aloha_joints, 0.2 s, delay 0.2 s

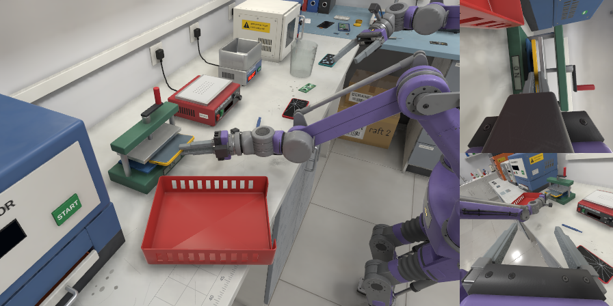R joints 15 -18 92 72 75 107, 393 -59 273, 44 82 -37, 78 -55 -31, 80. L joints 8 38 120 92 -16 -3, 750 356 81, 90 41 -14, 16 -1 99, 8. Torso joints 278. Camera 288 977 670, 35 -70 -62, -90 -44 0
[0.139, 0.666, 2.098, 1.614, -0.285, -0.053, 0.10, 0.254, -0.314, 1.599, 1.253, 1.305, 1.860, 1.00, 0.278]

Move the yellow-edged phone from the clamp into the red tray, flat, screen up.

[0.150, 0.507, 2.039, 1.856, -0.284, -0.313, 0.00, 0.254, -0.315, 1.599, 1.253, 1.305, 1.860, 1.00, 0.278]
